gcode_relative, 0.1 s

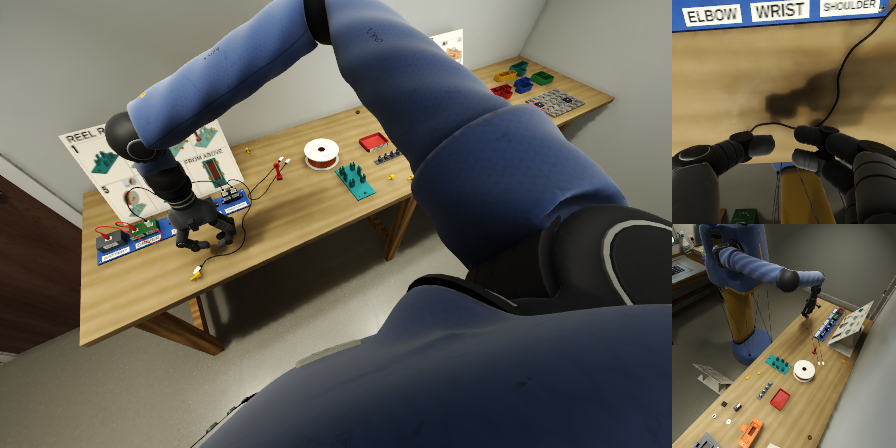R 629 83 914, -8 1 -100, -13 -99 0, 20, tips 0 -22 159, 15 21 160, -15 20 160. Base. Camera 120 -40 1559, 50 -29 -82, -50 -87 0

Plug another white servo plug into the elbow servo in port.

G91 G1 X-0.2 Y8.9 Z-2.4 A0.1 B0.0 C-8.9 S20.0
